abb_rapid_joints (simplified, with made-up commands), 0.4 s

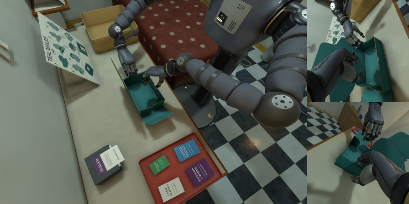R joints 53 50 -67 83 116 -59 -76, 517 -181 884, 3 22 -98, 3 98 22, 43, tips 15 17 124, 21 77 126, 4 73 124, -12 77 122, -28 79 110. L joints 83 31 -103 114 39 -48 31, 489 -9 941, 34 8 -94, -38 92 -6, 35, tips 15 -22 124, 21 -72 125, 4 -73 125, -13 -73 122, -27 -75 109. Torso joints 735. Camera 714 338 1513, -27 -39 -88, -85 52 3
T_ROB_R: MoveAbsJ [52.8,49.7,-66.9,83.2,115.6,-58.9,-75.5], v10, fine, tool0;
T_ROB_R: g_MoveTo 42.9;
T_ROB_R: Set_thumb [14.6,17.5,124.5];
T_ROB_R: Set_index [21.2,77.4,125.8];
T_ROB_R: Set_middle [4.3,73.4,123.8];
T_ROB_R: Set_ring [-12.2,77.0,121.6];
T_ROB_R: Set_little [-27.7,79.0,109.6];
T_ROB_L: MoveAbsJ [82.8,30.5,-103.3,114.3,38.9,-47.8,30.7], v10, fine, tool0;
T_ROB_L: g_MoveTo 35.5;
T_ROB_L: Set_thumb [15.4,-22.3,124.3];
T_ROB_L: Set_index [20.9,-72.0,125.4];
T_ROB_L: Set_middle [4.2,-73.5,125.1];
T_ROB_L: Set_ring [-12.5,-73.2,121.8];
T_ROB_L: Set_little [-27.4,-75.2,109.2];
Set_torso [735.2];

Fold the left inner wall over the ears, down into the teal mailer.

T_ROB_R: MoveAbsJ [52.8,47.8,-68.7,80.2,113.3,-59.0,-74.9], v40, fine, tool0;
T_ROB_R: g_MoveTo 48.0;
T_ROB_R: Set_thumb [14.7,17.3,124.5];
T_ROB_R: Set_index [21.1,76.4,124.8];
T_ROB_R: Set_middle [1.3,83.3,129.8];
T_ROB_R: Set_ring [-12.1,77.2,121.6];
T_ROB_R: Set_little [-27.6,79.1,109.6];
T_ROB_L: MoveAbsJ [95.7,28.8,-116.7,101.2,77.6,-34.4,-20.1], v200, fine, tool0;
T_ROB_L: g_MoveTo 29.3;
T_ROB_L: Set_thumb [15.4,-26.4,123.8];
T_ROB_L: Set_index [20.9,-69.0,125.4];
T_ROB_L: Set_middle [4.2,-71.2,125.1];
T_ROB_L: Set_ring [-12.5,-69.4,121.8];
T_ROB_L: Set_little [-27.5,-71.6,109.2];
Set_torso [733.6];
